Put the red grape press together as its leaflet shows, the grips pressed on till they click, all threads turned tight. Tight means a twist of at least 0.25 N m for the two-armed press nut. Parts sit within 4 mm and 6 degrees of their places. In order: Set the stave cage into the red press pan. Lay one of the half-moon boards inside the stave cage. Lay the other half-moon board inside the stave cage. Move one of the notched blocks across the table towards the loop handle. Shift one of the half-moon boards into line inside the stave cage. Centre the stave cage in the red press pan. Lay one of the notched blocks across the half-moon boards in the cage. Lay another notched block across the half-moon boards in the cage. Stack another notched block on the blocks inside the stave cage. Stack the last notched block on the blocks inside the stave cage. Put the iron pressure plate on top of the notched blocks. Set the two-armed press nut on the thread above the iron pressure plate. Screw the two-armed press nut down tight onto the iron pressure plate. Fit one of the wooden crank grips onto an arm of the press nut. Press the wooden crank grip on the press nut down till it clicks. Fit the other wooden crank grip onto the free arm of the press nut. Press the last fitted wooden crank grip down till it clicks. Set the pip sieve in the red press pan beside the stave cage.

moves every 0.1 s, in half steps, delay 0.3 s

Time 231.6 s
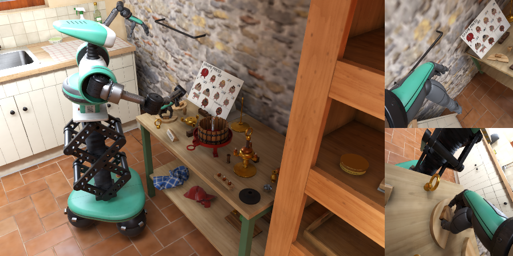C533 R454776716503599516400503500023t515521624i514573625m506544568r490540561l479540555e445710639 L404672816500600500405500469096t515512623i521394624m504394625r487393622l472396602e325686804

R518432485500520500500
R534418469498540501500
R544420461500556500500m500501499r500501499l500501499e514468419
R546434461500564500500e506470415
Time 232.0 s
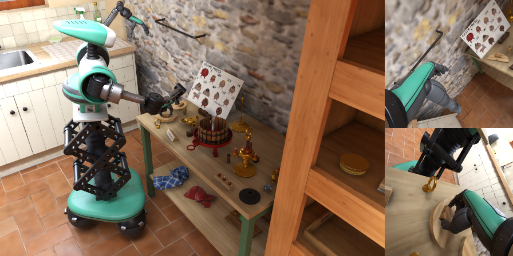C533 R455772716503599516400503501023t515521624i514573625m506544565r490541558l479540553e446709637 L404672816500600500405500469096t515512623i521394624m504394625r487393622l472396602e325686804

R547438460498568501500e501474419
R547440460498568501500r500501499e494478424
R549442459500568500500e491474427
R549440459500568500500e489468432
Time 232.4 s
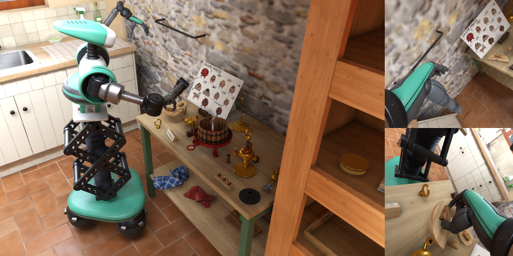C533 R463756709509599514408503538023t515521624i514573625m506545563r490542557l478541552e449703621 L404672816500600500405500469096t515512623i521394624m504394625r487393622l472396602e325686803

R551444457500568500500e487470439
R554448455500568500500e485472444
R556454455498568501500e485472450
R559458452498568501500e485474457
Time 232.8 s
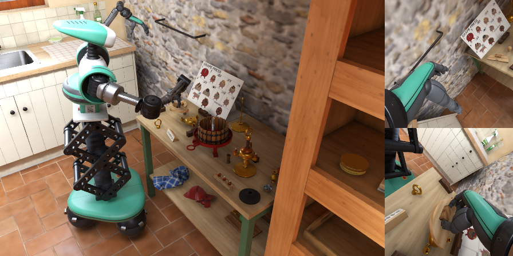C533 R474743700514599507438503578023t515521624i514573625m506545563r490543556l478541551e447697606 L404672816500600500405500469096t515512623i521394624m504394625r487393622l472396602e325686804

R560466449500568500500e484476461
R562472448500568500500
R564482448500568500500
R566488447500568500500
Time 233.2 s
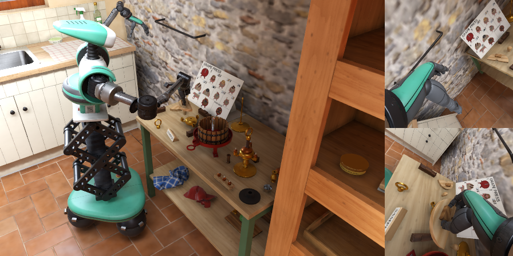C533 R486733689515599499484503599023t515521624i514573625m506545563r490543556l478541551e444691595 L404672816500600500405500469096t515512623i521394624m504394625r487393622l472396602e325686804

R567496444498568501500
R569502444498568501500
R572508441500566500500
R570514441499562498500e504494505
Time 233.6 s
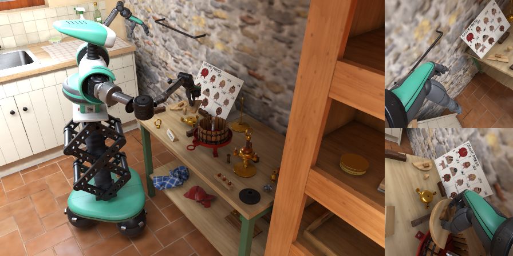C533 R500729678512599493534503594023t515521624i514573625m506545563r490543556l478541551e441688589 L404672816500600500405500469096t515512623i521394624m504394625r487393622l472396602e325686804

R552532456497542499500
R531544474497522499500
R511534490500508500500
R501512497500502500500
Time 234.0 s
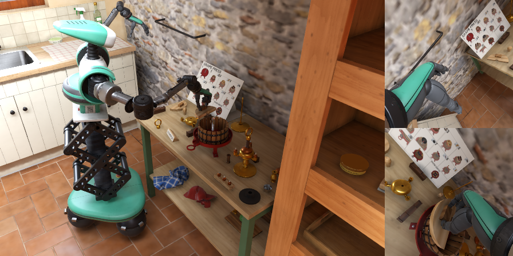C533 R515730665507599488574503567023t515521624i514573625m506545563r490543556l478541551e441687589 L404672816500600500405500469096t515512623i521394624m504394625r487393622l472396602e325686804

hold
hold
hold
hold
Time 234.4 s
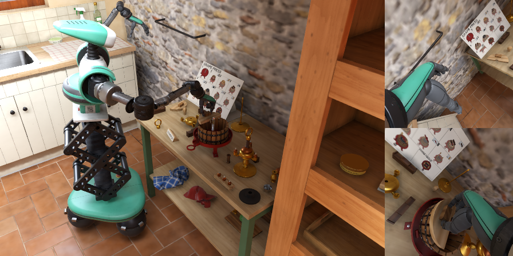C533 R519736661505599487581503559023t515521624i514573625m506545563r490543556l478541551e441688589 L405672816500600500405500469096t515512623i521394624m504394625r487393622l472396602e325686804

hold
R510500486499500496500
R519502474497500492500
R514502478
R505504490
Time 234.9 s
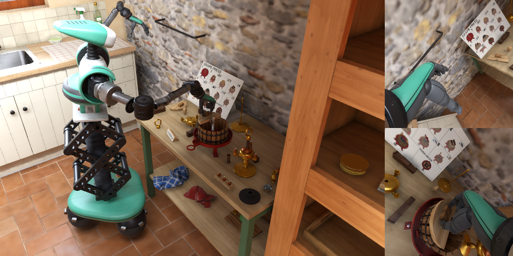C533 R519736662505599487581503559023t515521624i514573625m506545563r490543556l478541551e441688589 L404672816500600500405500469096t515512623i521394624m504394625r487393622l472396602e325686804

R501506497
R500508500
R498516501
R498528501
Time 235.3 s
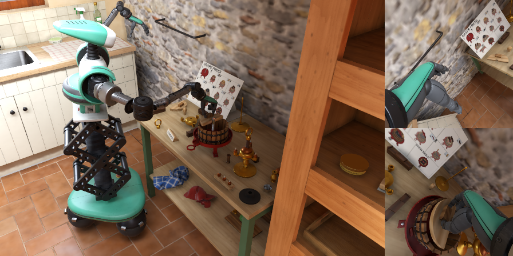C533 R522737658509599486581501559023t515521624i514573625m506545563r490543556l478541551e440689588 L404672816500600500405500469096t515512623i521394624m504394625r487393622l472396602e325686804

R498546501
R499558503
R497562503
R498556501
